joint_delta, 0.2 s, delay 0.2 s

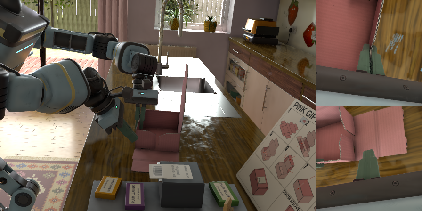R joints 123 62 -102 127 49 -59 82, 537 -231 863, 61 17 -77, 1 -98 -21, 0. L joints 114 10 -87 75 94 -71 -33, 557 -61 830, -4 -37 -93, -99 10 0, 2. Torso joints 341. Base. Camera 542 -1144 1270, 6 95 -32, 100 -5 7

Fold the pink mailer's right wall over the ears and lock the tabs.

R354577473558159596673501 L483524519512514520479498 T502 B500500500
